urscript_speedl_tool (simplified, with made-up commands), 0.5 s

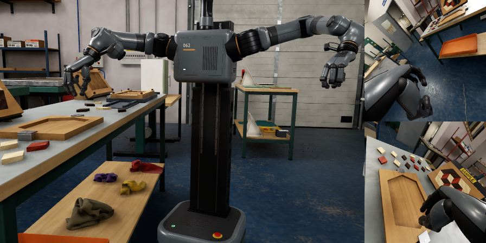R -376 84 1105, 0 100 -1, -83 0 -56, 9, tips 17 34 124, 25 59 125, 6 60 125, -13 41 63. L 522 56 1067, 0 100 -1, 73 1 69, 12, tips 18 -27 107, 26 -66 109, 6 -44 75, -13 -40 67. Base. Camera 1051, 0 17 99, 100 -2 0

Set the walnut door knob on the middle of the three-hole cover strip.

right: speedl(in_tool([-0.205, 0.096, -0.002, 0.00, 0.01, 0.64]), a=5)
right: rq_move(133)
right: set_thumb([0.000, -0.010, -0.001])
right: set_index([0.001, 0.011, -0.003])
right: set_middle([0.000, 0.009, -0.002])
right: set_ring([0.000, 0.000, 0.002])
left: speedl(in_tool([0.000, 0.000, 0.000, 0.00, 0.00, 0.00]), a=5)
left: rq_move(224)
left: set_thumb([0.000, 0.000, 0.000])
left: set_index([0.000, 0.000, 0.000])
left: set_middle([0.000, 0.000, 0.000])
left: set_ring([0.000, 0.000, 0.000])
set_base([0.000, 0.000, -0.002])
